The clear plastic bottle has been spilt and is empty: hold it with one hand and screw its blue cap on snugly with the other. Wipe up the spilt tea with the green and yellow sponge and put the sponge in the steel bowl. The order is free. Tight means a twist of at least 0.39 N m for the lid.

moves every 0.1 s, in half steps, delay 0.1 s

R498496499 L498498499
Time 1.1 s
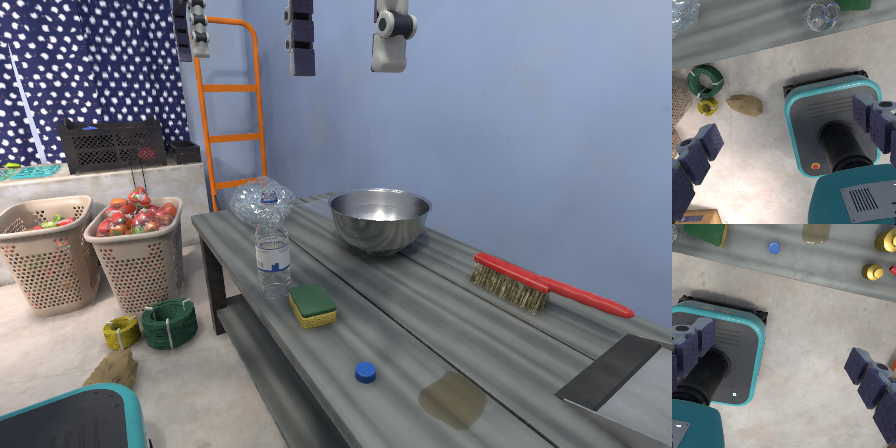C522 R501498330500600500554500416116e420380297 L438489420500600500554500416116e361376371

R498502499 L498502499
R498512499e503518502 L498512499e503518502
R498524499e503530502 L498524499e502528501
R497524500e502532501 L498524499e502532501
R497512500 L497512500
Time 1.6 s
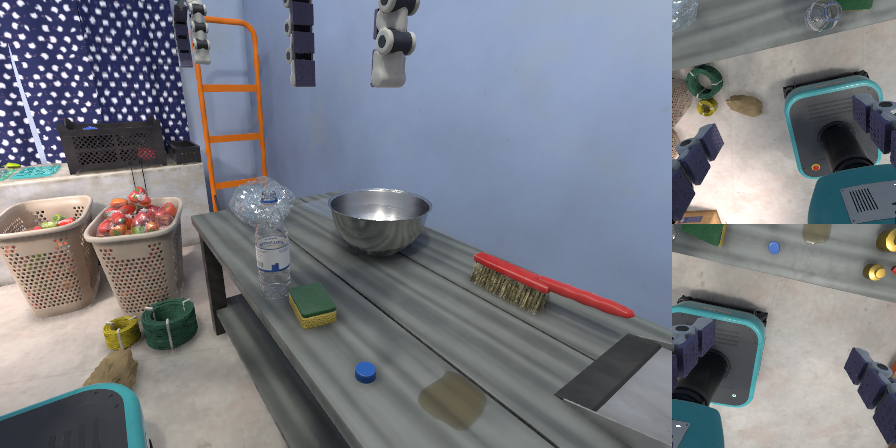C522 R501501330500600500554500416116e421382297 L438493419500600500554500416116e361378371

L497502500
R498498499
hold
hold
L498498499
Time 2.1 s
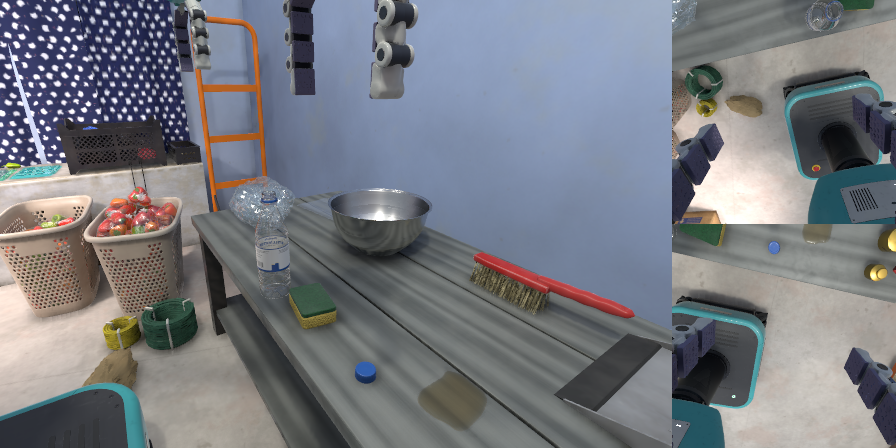C522 R501502330500600500554500416116e420384297 L438494420500600500554500416116e361381371

R498498499 L498500499
R499506502500494500500 L501504498500504497500
R501516506500488500494 L504512501499510492500
R503534510500478500500 L509526501498518486500
R505550513500468500489 L513540502497526480500
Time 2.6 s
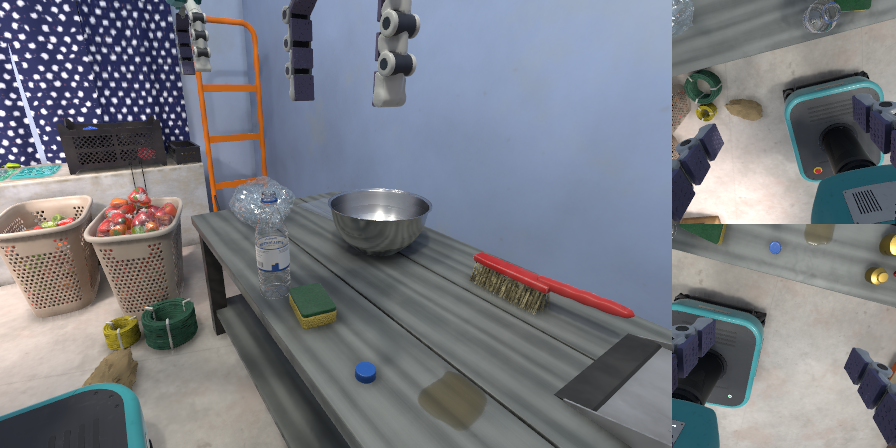C522 R501504331500600500557500418115e421385298 L438495419502600499551498414116e361381372

R507564517500458500500 L519554501496534475500
R509572519500454500494 L522560501495538472500
R509578521500450500500 L520564502495540469500
R509578521500450500495 L520564502495542469500
R509578521500450500500 L522564503493542468500
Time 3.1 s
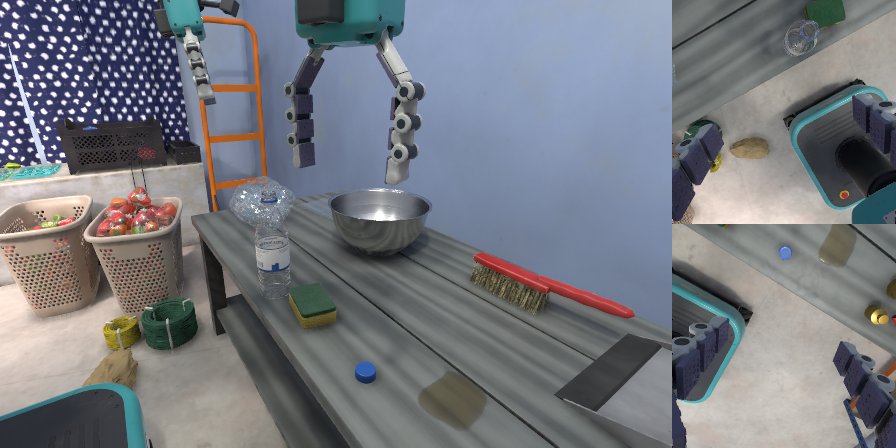C522 R503520334500600500581500441096e432391303 L443508420521598492525487404116e366383377

R508578520500450500494 L523564502495540469500
R509578519501450498500 L522564501495540469500
R509578519501450498495 L522564501495540469500
R509578521500450500500 L522562501495542469500
R509580521500450500495 L520564502495542469500
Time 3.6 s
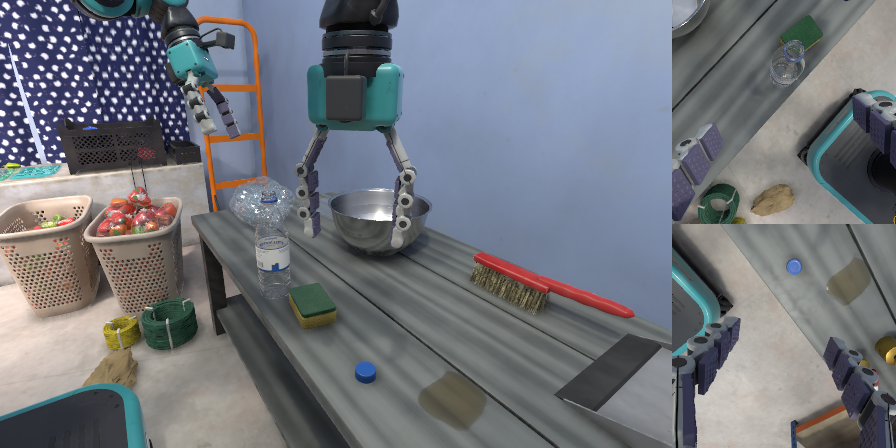C522 R506538339501600500597499476082e444401310 L448523420538590479490481402116e377391391

R509580521500450500500 L520564502495542469500
R509578519500450500494 L520564499493542468500
R509578519500450500500 L520564499495540469500
R511578520500450500495 L520564499494540471500
R509578521502450501500 L519564501494542471500
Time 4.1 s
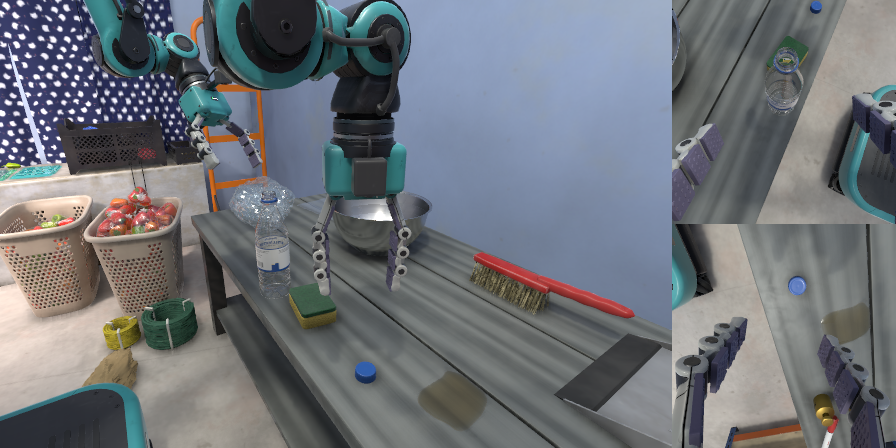C522 R508556344500600500599500514068e455415317 L453538420549578461456483412116e387408408

R509578521502450501495 L520564502494542471500
R508578520500448500500 L519564501495542469500
R509576519500450500496 L519562501495540469500
R507570517500454500500 L517558500495538472500
R507560515500462500500 L516550499495534477500
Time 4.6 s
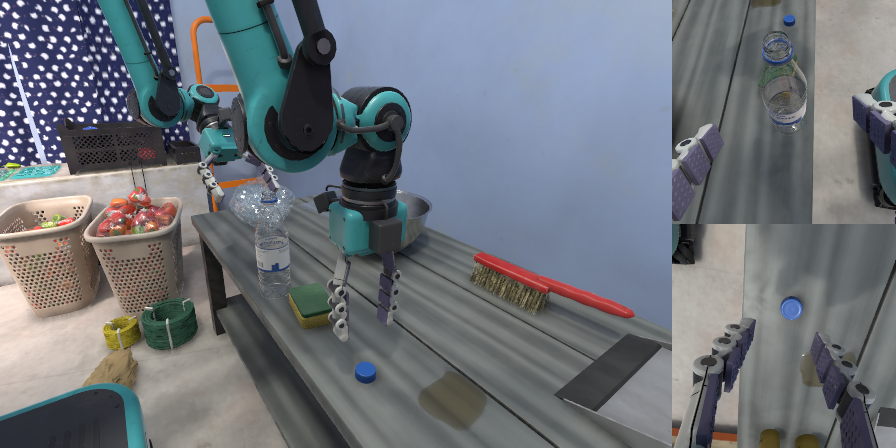C522 R510574348500600500586500550057e462431323 L458553421550564442428493431116e394430421

R505542511500472500500 L511536498495526482500
R503526507501482498500 L507524500496516488500
L503510500
R500502500
R500498500
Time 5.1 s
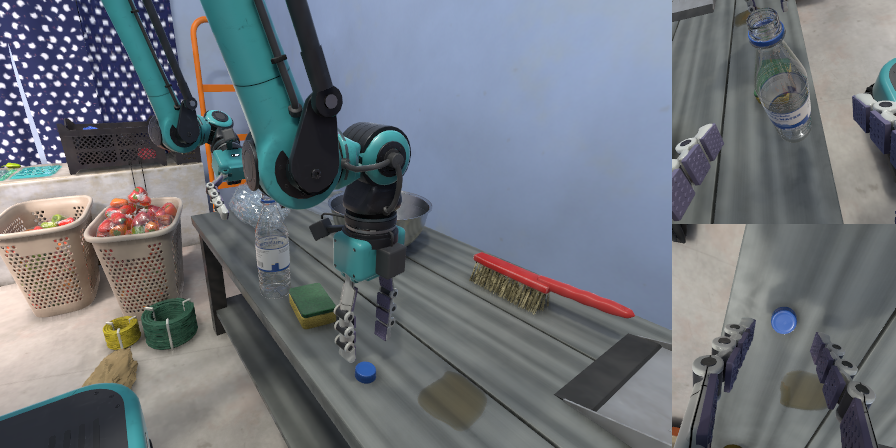C522 R511582350500600500577500564057e464440325 L460560421547557433418500443116e397445425

hold
hold
hold
hold
R498496499
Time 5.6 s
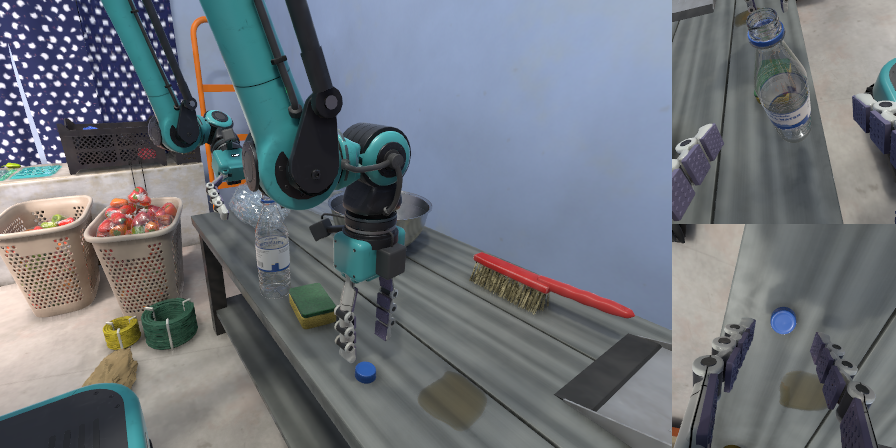C522 R511582350500600500577500564057e464441325 L460560421547557433418500443116e397445425

R498494499 L498494499
hold
hold
hold
R501498498 L501498498501502498496
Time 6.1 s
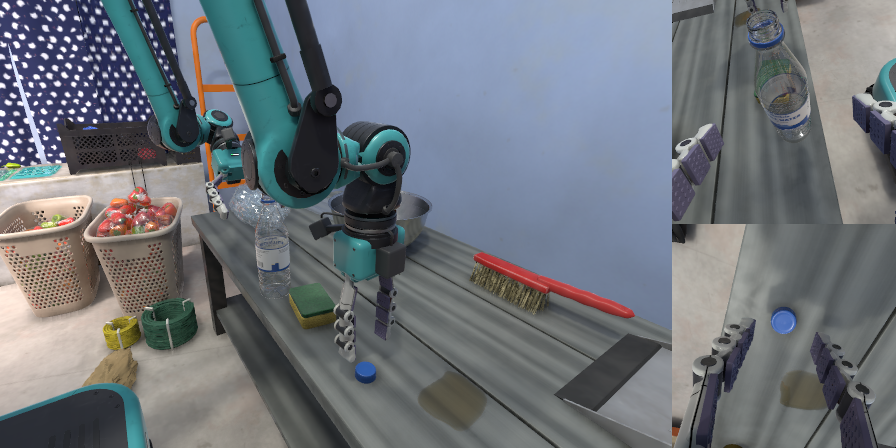C522 R511582350500600500577500564057e464440325 L460559421547557433418500443116e397444425

R501506498 L506502492
R500518497 L512508484500500500487
R500534497 L520520468
R500546497500500500496 L528528456500500500489
R501548498 L533534453
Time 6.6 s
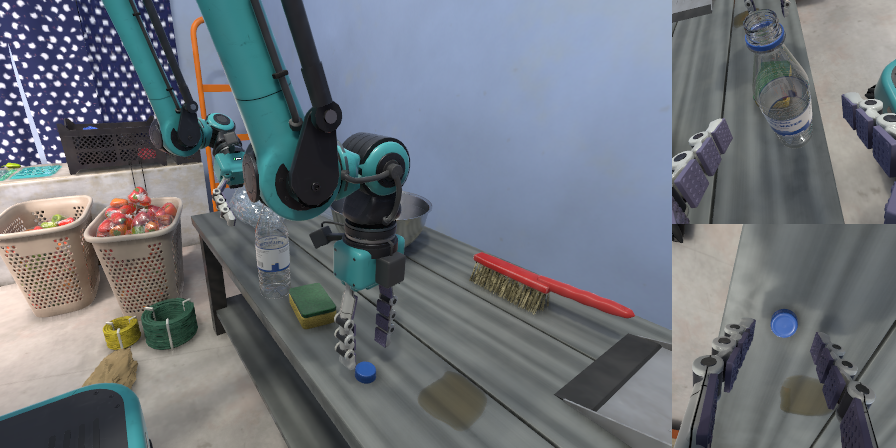C522 R511586350500600500577500564057e465443325 L462562417547557433418500443100e399446424

R501542498500500500493 L532534454500500500490
R498526499 L528532461
R498514499 L521524466500500500496
R498504499 L513514478
R500500500500500500485 L506506487
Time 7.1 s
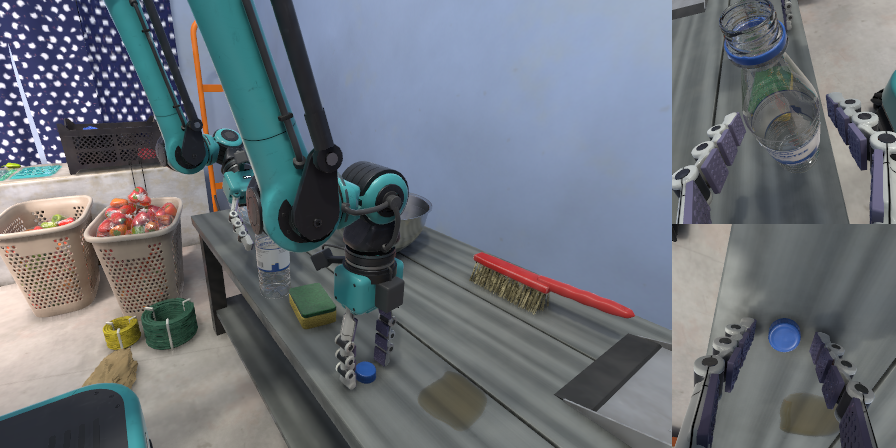C522 R511593350500600500577500564050e467451326 L468569408547557432418500443080e405453420

hold
hold
R498498499500500500460 L498498499500500500487
hold
hold
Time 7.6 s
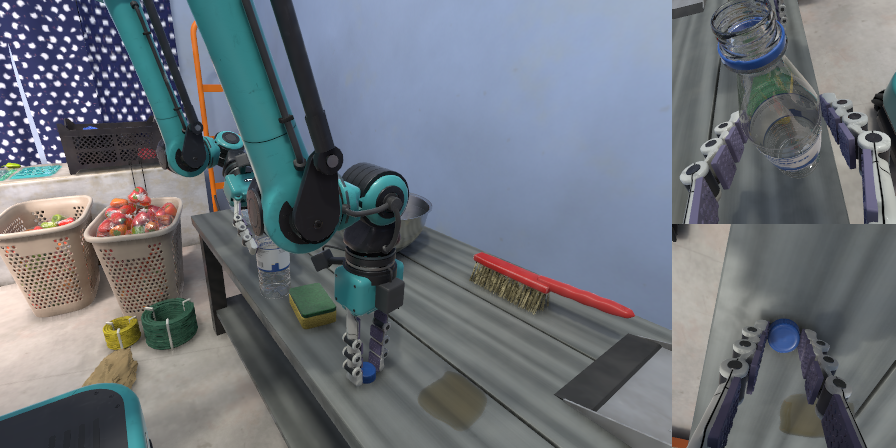C522 R511594350500600500577500564030e467451326 L469570407547557432418500443067e406454420

hold
L500496500500500500491
hold
hold
hold
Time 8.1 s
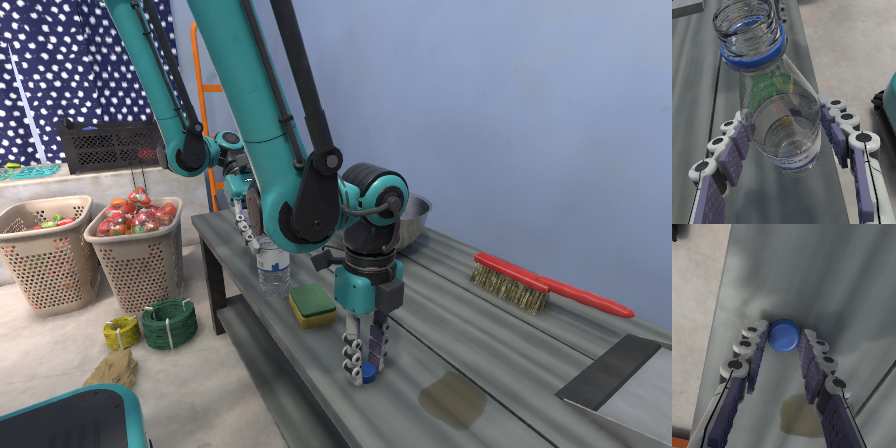C522 R511594350500600500577500564030e467451326 L469570407547557432418500443060e406454420

L498498499501500498490
L498498499501500498490
L498498499500500500490
L500498500500500500494
hold
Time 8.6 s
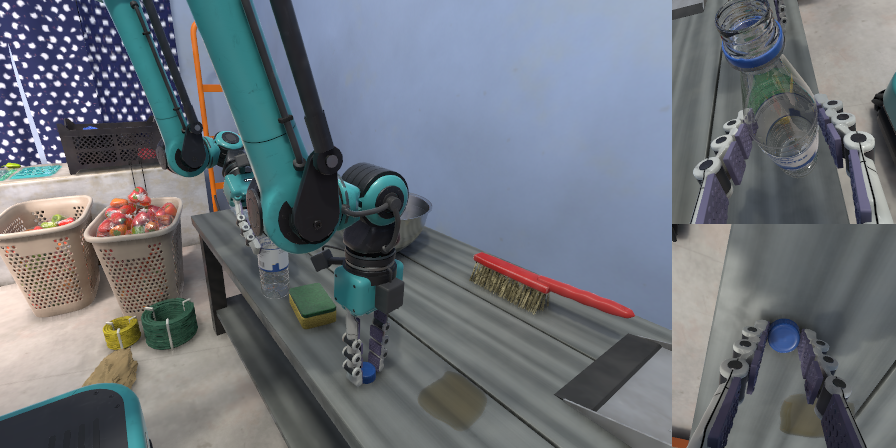C522 R511594350500600500577500564030e467451326 L469570407547557432418500443055e406454420

hold
hold
hold
R500492500
R499482502500498500500
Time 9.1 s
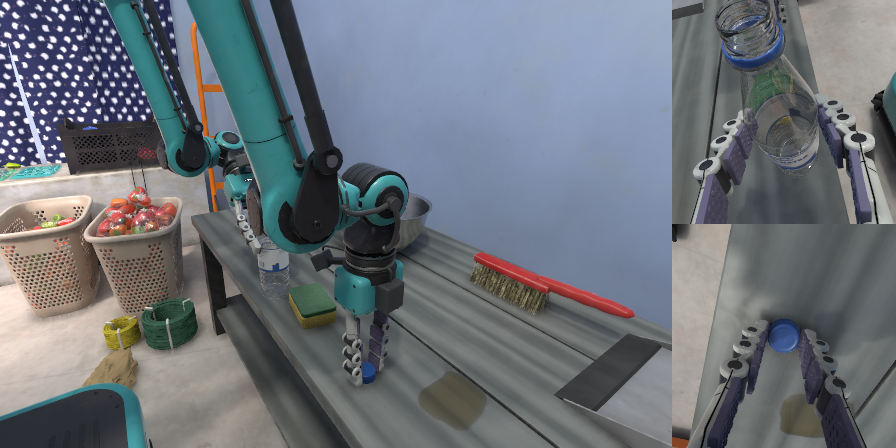C522 R511594350500600500577500564030e467451326 L469570407547557432418500443056e406454420

R494460508500492500500
R488438516500484500500
R480414528500474500500
R476396537500466500500
R472384544500460500500
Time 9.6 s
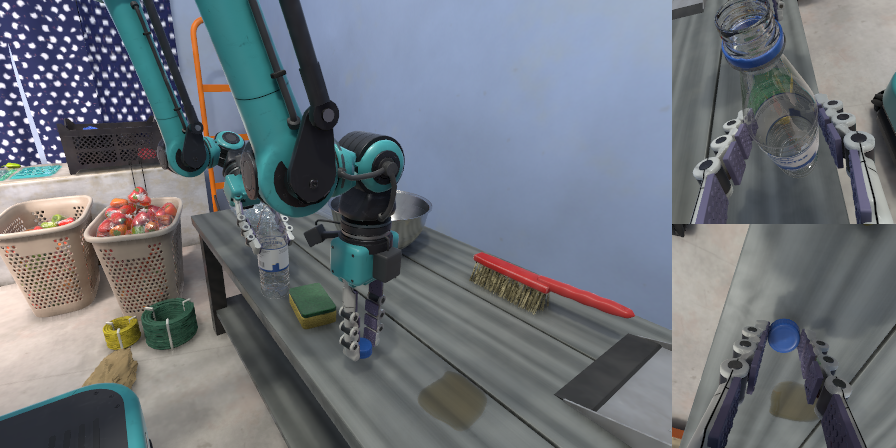C522 R509582353500600500569500572030e464443327 L469570407547557432418500443056e406454420

R469378547500456500500
R465378549500454500500
R467376550502454501500
R467376550502454501500
R467376550502454501500
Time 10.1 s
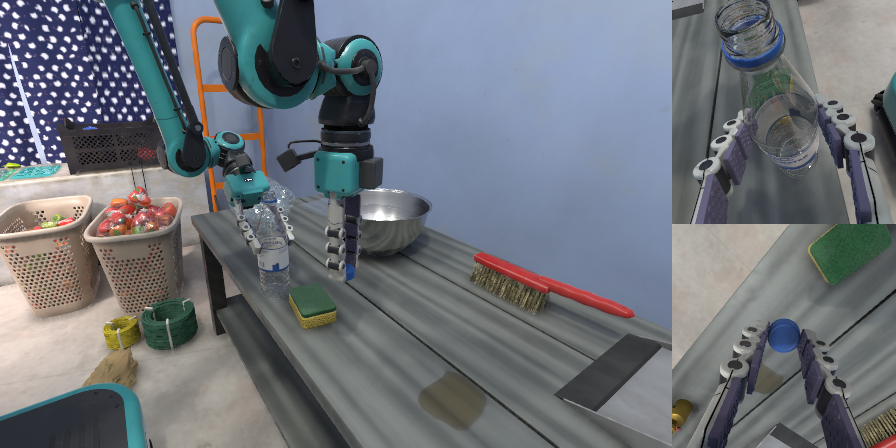C522 R503556364500600499542501591030e453421328 L469570407547557432418500443056e406454420

R467376550501454498500
R463380552501454498500
R457388558501452498500
R448400563502454501500
R435414571502454501500
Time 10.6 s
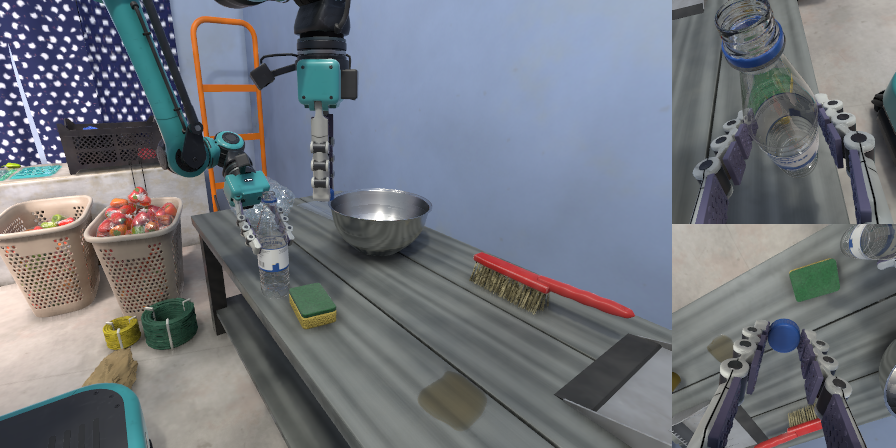C522 R495531376500600500508500600030e438404326 L469570407547557432418500443056e406454420

R426428577502454501500
R418436584500454500500
R416444585500454500500
R421456581502454501500
R428476574502454501500
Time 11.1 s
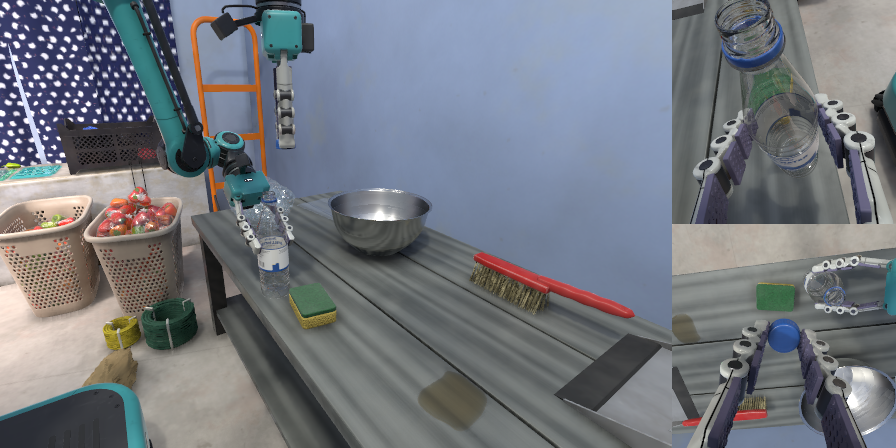C522 R479516393500600499473501596030e425397327 L469570407547557432418500443056e406454420

R447512561502454501500
R462550547502454501500
R480580532502458501500
R489594522502464501500
R496586512500474500500
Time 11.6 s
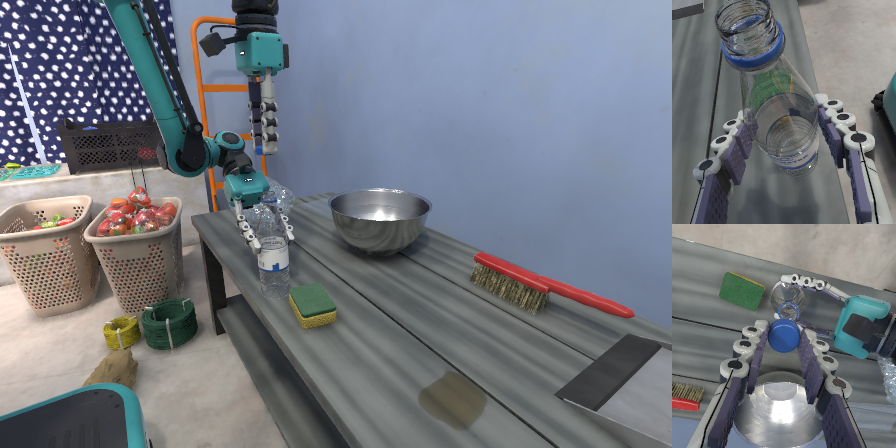C522 R469524405500600500443500582030e423401335 L469570407547557432418500443056e406454420

R500572507500484500500
R500548503500492500500
R500528500
R500512497
hold
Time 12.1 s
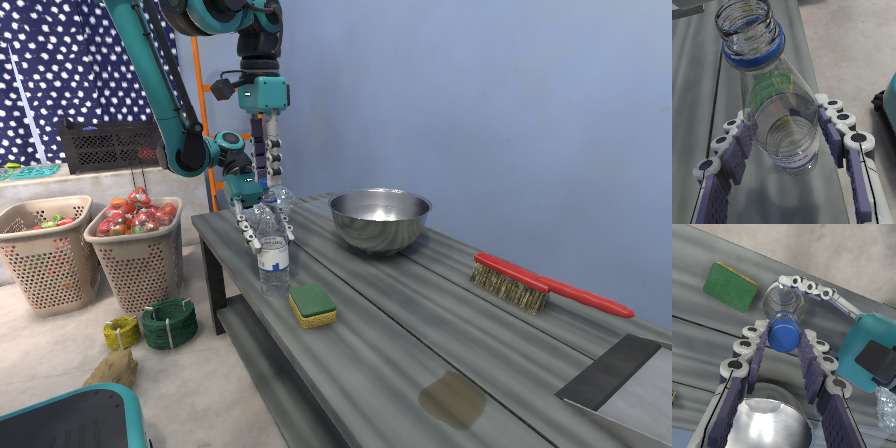C522 R469538407500600500435500576030e427410342 L469570408547557432418500443056e406454420

hold
hold
hold
R500498500
R500500500
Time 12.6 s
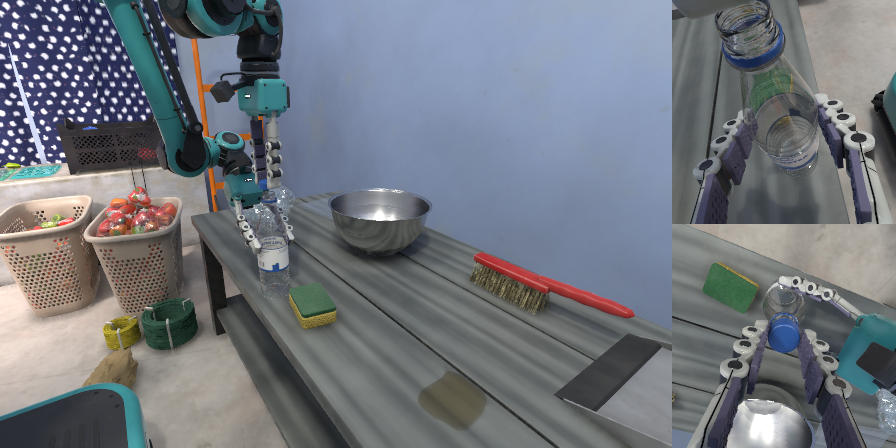C522 R469538407500600500435500576030e427410342 L469570408547557432418500443056e406454420

R500504500
R501506498
R501508498
R501508498
R498508499
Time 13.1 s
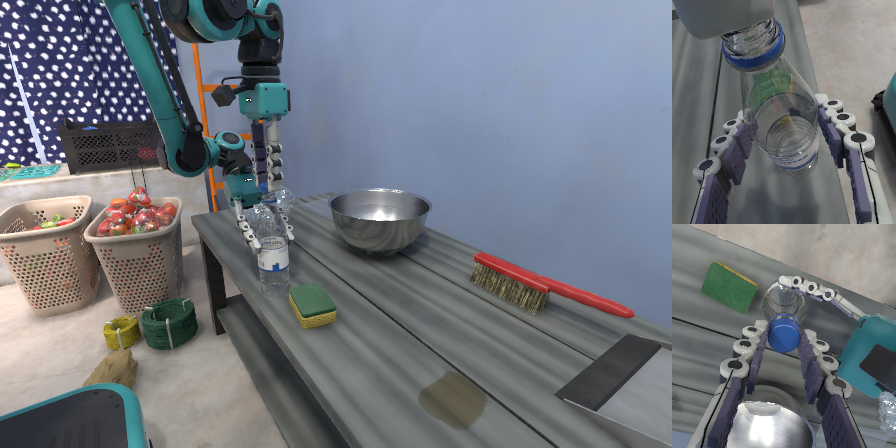C522 R469540407500600500435500576030e428411343 L469570408547557432418500443056e406454420

R498508499
R500508497
R500508497
hold
hold
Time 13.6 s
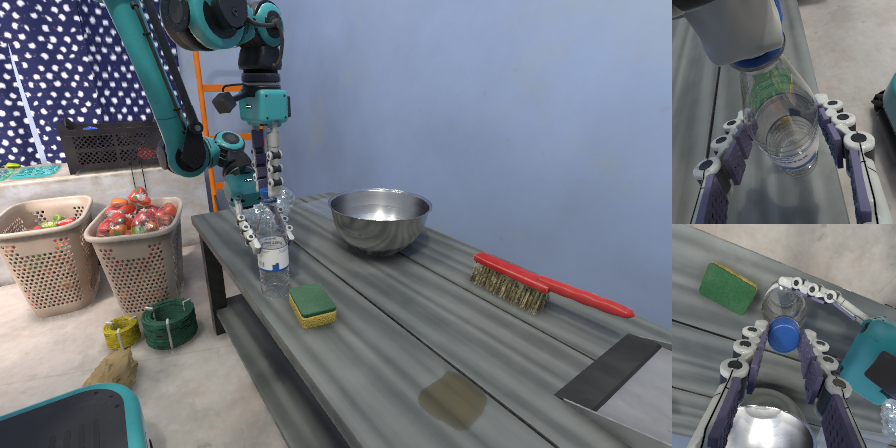C522 R469542407500600500435500576030e428413344 L469570408547557432418500443056e406454420

hold
R501500498500514500500
R501500498500540500500
R501498498500570500500
R501498498500598500500
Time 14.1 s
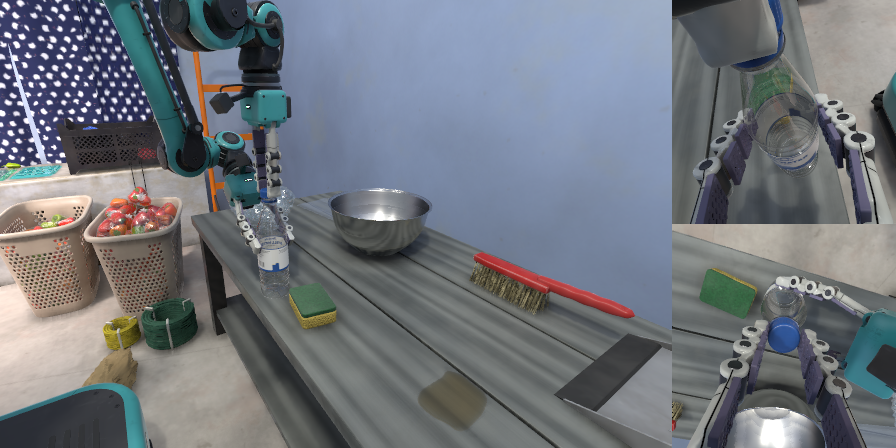C522 R469542407500600500445500584030e428413344 L469570408547557432418500443056e406454420

R498498499500614500500
R498500499500620500500
R498498499500622500500
R500498500500622500500
R501498498500624500500
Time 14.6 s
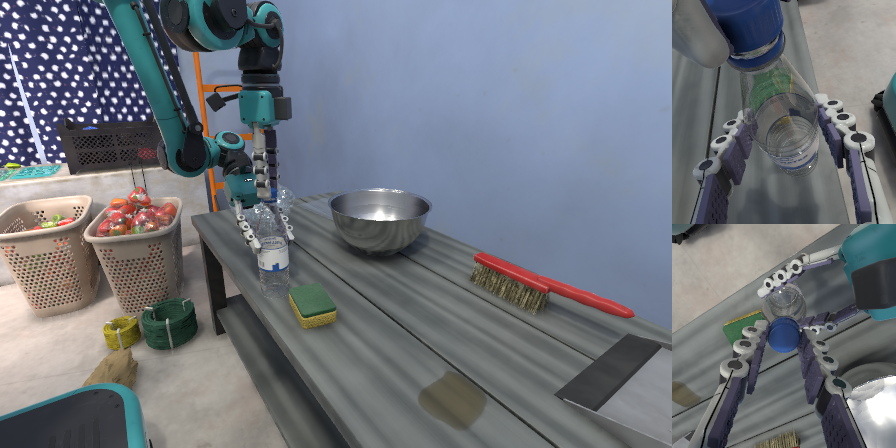C522 R469542407500600500528500596030e428413344 L469570408547557432418500443056e406454420

R501500498500624500500
R501498498500624500500
R500498500500622500500
R500498500500622500500
R500500500500622500500
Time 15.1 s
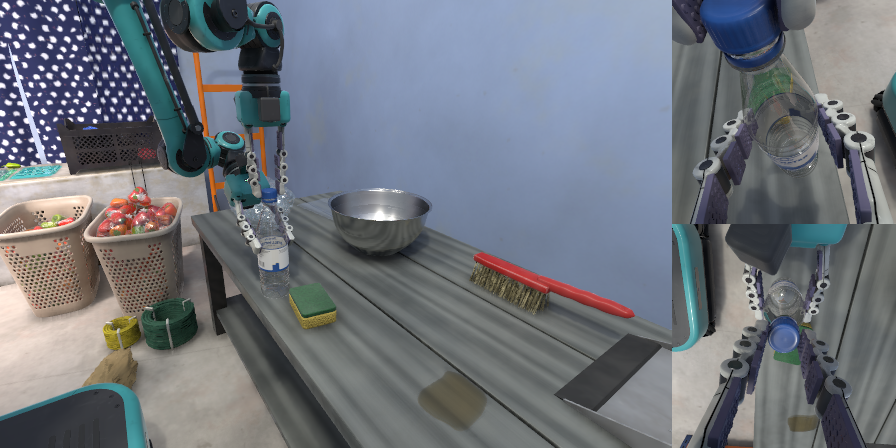C522 R469542407500600500594500535030e428413344 L469570408546557432418499443056e406454420

R501498498500624500500
R501498498500624500500
R501498498500624500500
R501498498500622500500
R501500498500622500500
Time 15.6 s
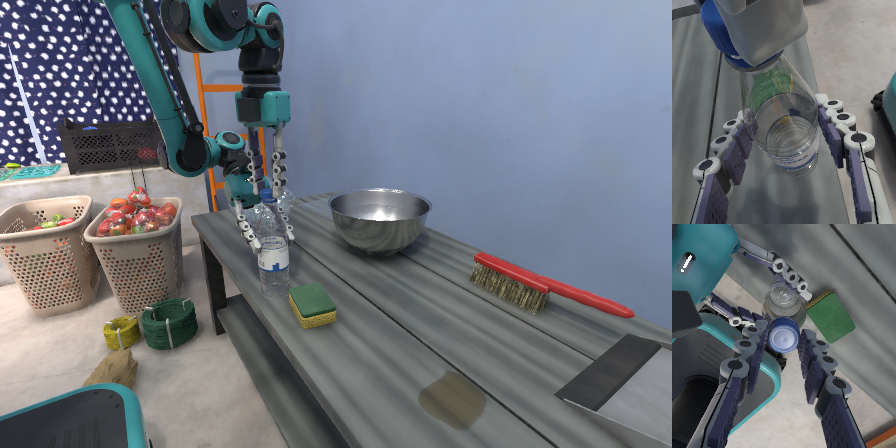C522 R469543407500600500584500446030e428413344 L469570408546557432418499443056e406454420

R501498498500622500500
R501500498500624500500
R501500498500624500500
R501498498500620500500
R501498498500614500500
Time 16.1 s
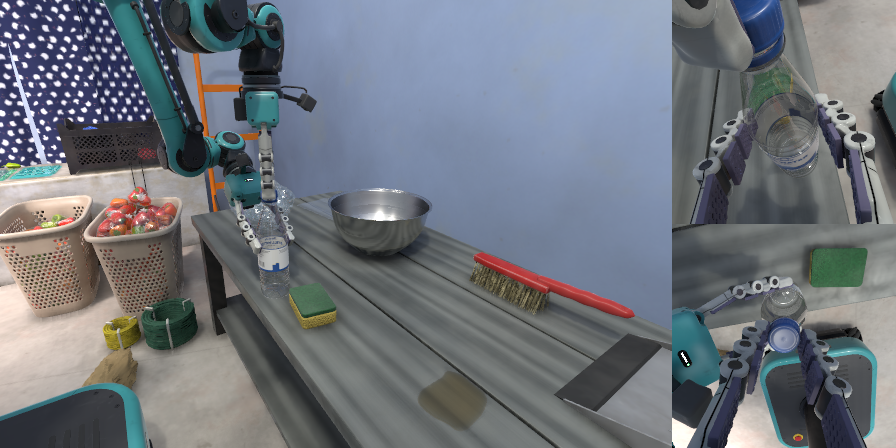C522 R469543407500600500507500400030e429413344 L469570408546557432418499443056e406454420

R501498498500602500500
R501498498500588500500
R501500498500570500500
R501498498500554500500
R501498498500538500500
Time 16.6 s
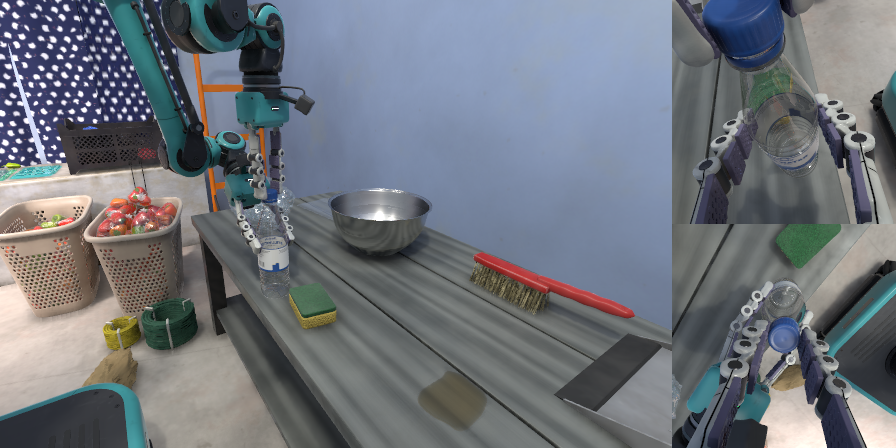C522 R469543407500600500443500418030e429413344 L469570408546557432417500444056e406454420

hold
hold
hold
hold
L500496497500500500500
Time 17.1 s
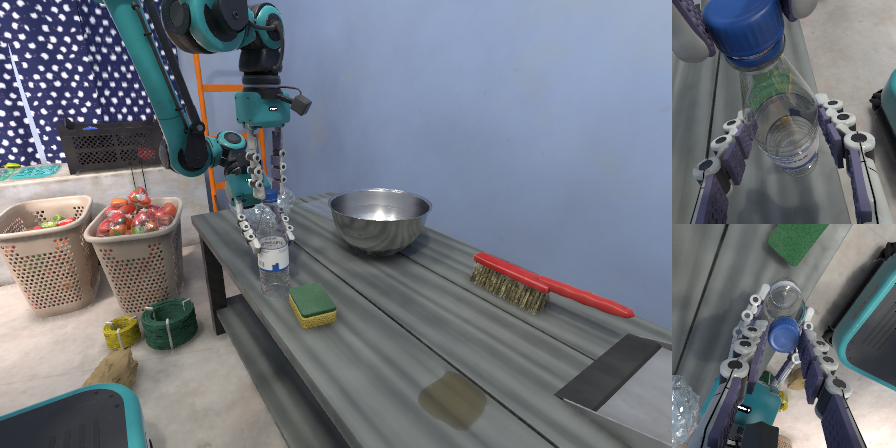C522 R469543407500600500434500425030e429413344 L469570408545557431417500445056e406454420

hold
hold
hold
L498496499500500500500
hold
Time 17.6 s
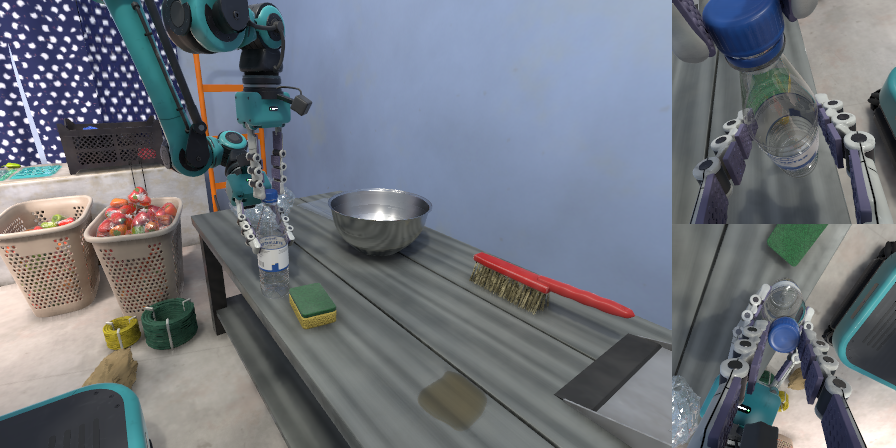C522 R470543407500600500434499425030e429413344 L469570407544557431416499445056e406454419

hold
hold
R500498497501502498526 L500496497500498500540
L500496497500498500540
L501496498501498498540
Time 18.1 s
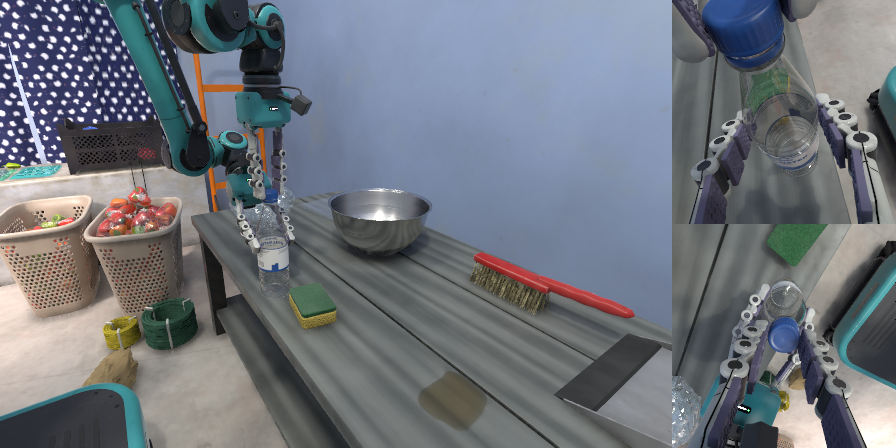C522 R470543407500600500433500426030e429413344 L469570407544557431416499446065e406454419

L500498500
hold
L500498500500500500500
hold
hold
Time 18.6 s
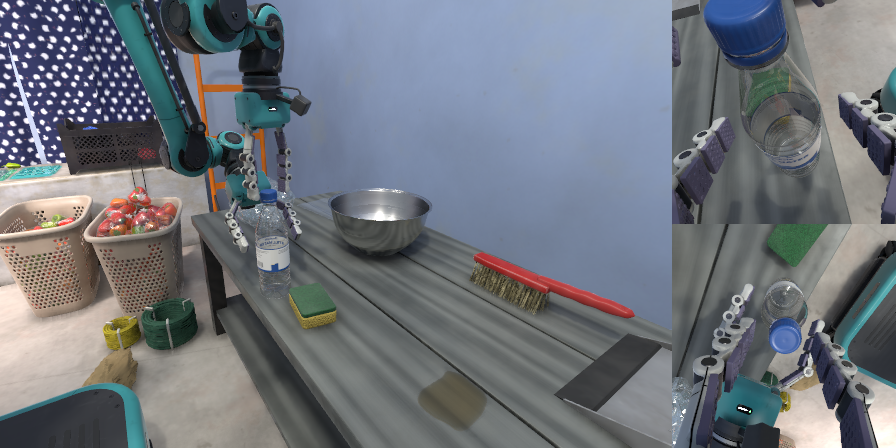C522 R470543407500600500433500426056e429413344 L469570408545557431416500445098e406454420

L500496497
hold
hold
hold
hold
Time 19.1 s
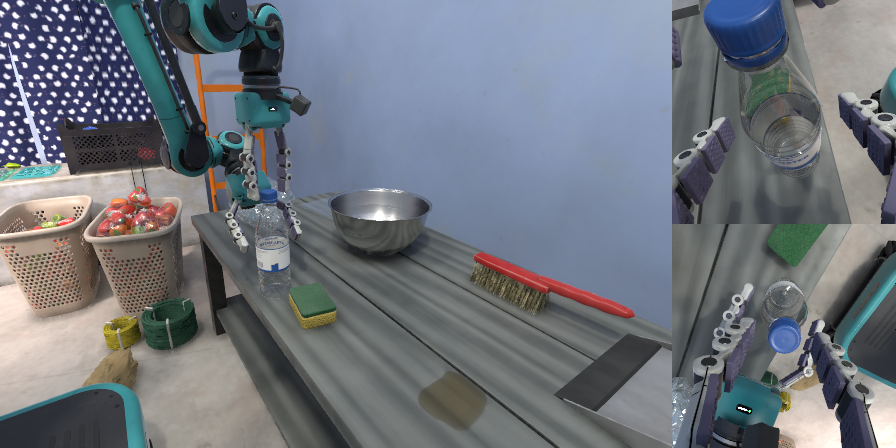C522 R470543407500600500433500426056e429413344 L469570407545557431416499445098e406454419

R501490498 L495492504500498500500
R501480498500498500500 L489486512503494500500
R500460497500494500500 L480474525
R498442499502486501503 L472466536
R496422495503470502500 L460458546
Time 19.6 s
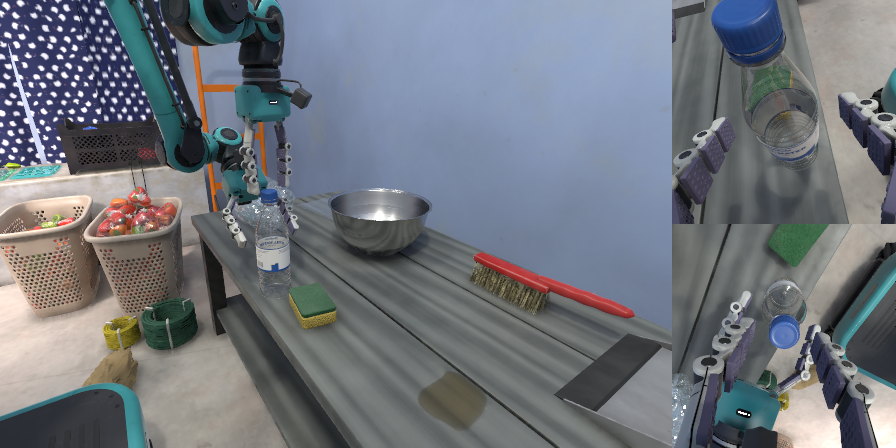C522 R470539407500600500434500424056e428412343 L467568410547557433418500443098e405452420

R494416488506454502506 L449456555
R486428468509438501500 L432460555
R478448445512428501503 L417468554
R467478418512422501500 L414478549
R458500400513420499503 L417486542
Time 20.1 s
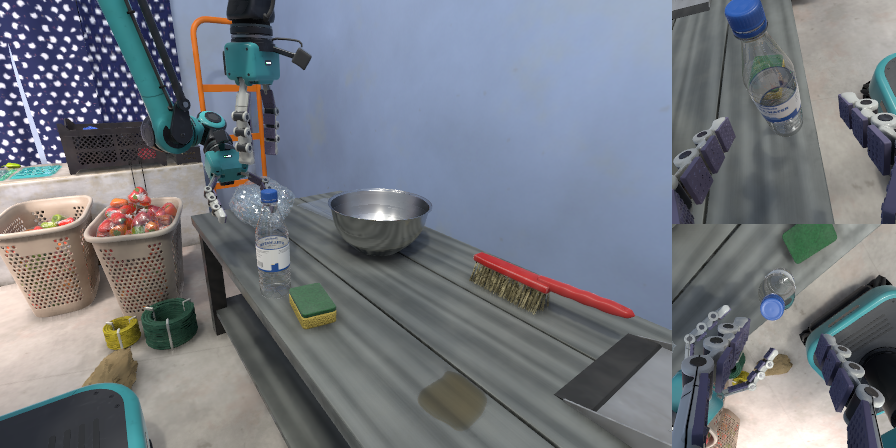C522 R467525401498600505470504405066e423400334 L453560422547557433418500443098e396445427

R452514388511420498500 L438492529
R452518385511420498503 L458496517
R455522390511420498500
R464528399511420498503 L492496501
R483538424512420496500
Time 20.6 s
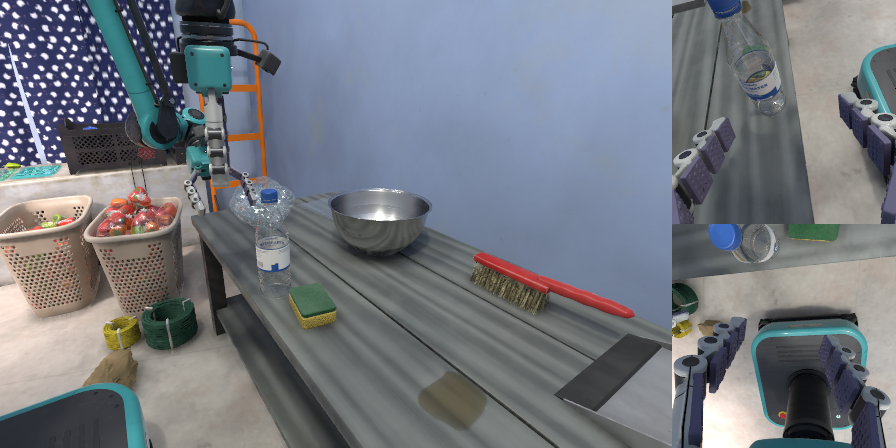C522 R457529378494599512530513405074e420392322 L443559428547557433418500443098e388443432

R503552453513420492503
R534568490515420489500
R556580518515422486504 L501498498
R570586532516422484500
R574588540516422484503
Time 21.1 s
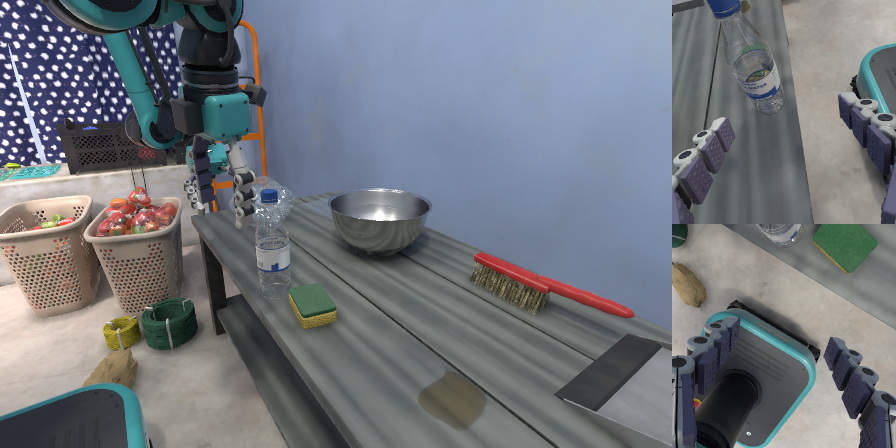C522 R461542373492598519579518441082e431399326 L443559428547558433418500443098e388443432

R576590541517422483500
R575590543519422484503
R575590543519422484500
R573588542519424484500
R570582540517428483500
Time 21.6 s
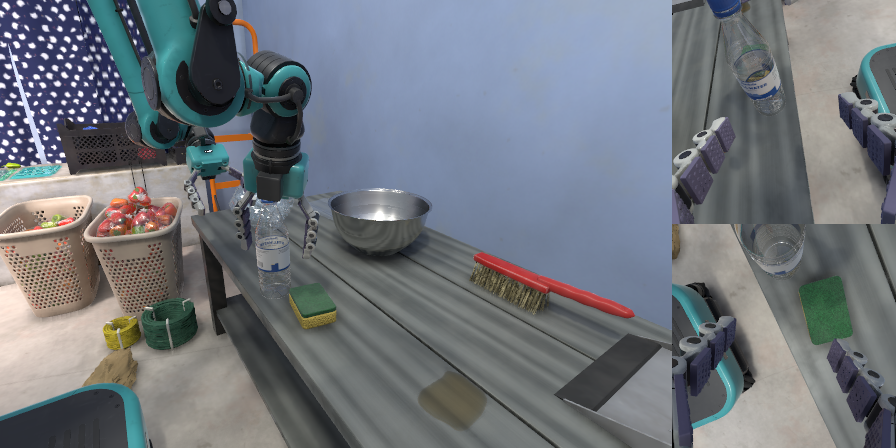C522 R478563382490596527599511498089e447420334 L443559428547558433418500443098e388443432

R562572534516436484503
R546554525511452488500
R531536515509468491500
R517518507505482496500
hold
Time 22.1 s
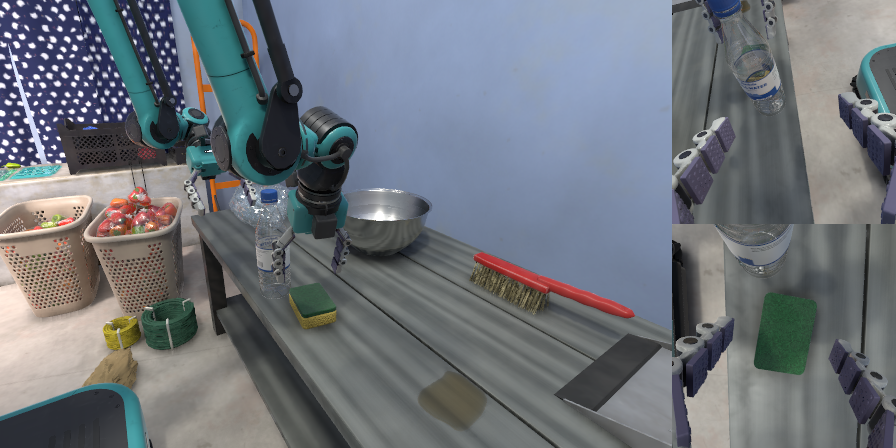C522 R489577388487594531593501537092e456438336 L443559428547558433418500443098e388443432

R502498501501498498500
hold
hold
R498508499
R498522499500500500497
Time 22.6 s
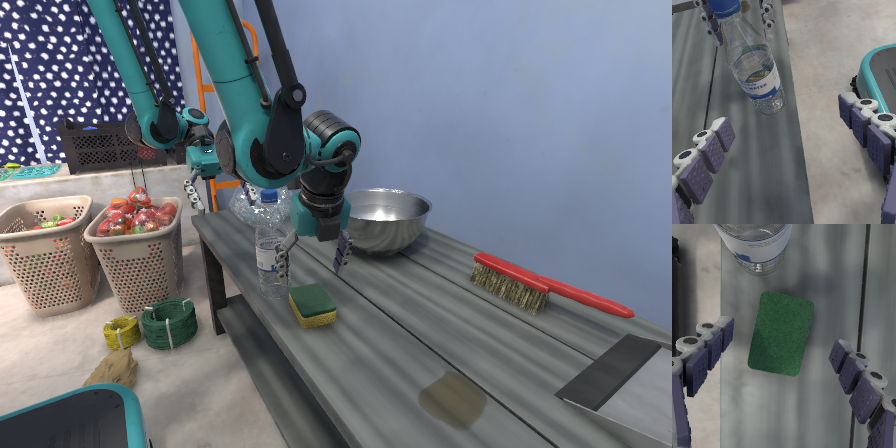C522 R490577389487594532592500539092e457440336 L443559428547557433418500443098e388443432

R498542499
R500554500
R500558500500500500494
R500552497500500500491
R500538497
